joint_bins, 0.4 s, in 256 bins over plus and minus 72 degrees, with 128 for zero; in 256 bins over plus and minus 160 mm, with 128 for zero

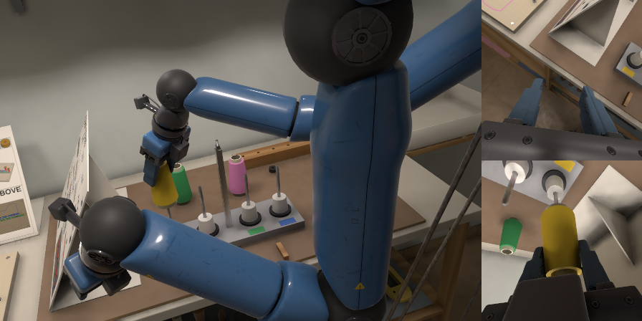R joints -48 46 61 -10 -83 -158, 571 270 225, 40 18 -90, -42 91 0, 47. L joints 58 -8 133 27 -96 143, 356 472 212, 61 12 -79, 19 -98 0, 52. Torso joints 733. Base. Camera -207 502 694, 75 -42 -51, -54 -84 -10

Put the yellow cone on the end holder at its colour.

128 126 108 127 150 132 100 128 128 128 128 128 128 141 128 128 128 128
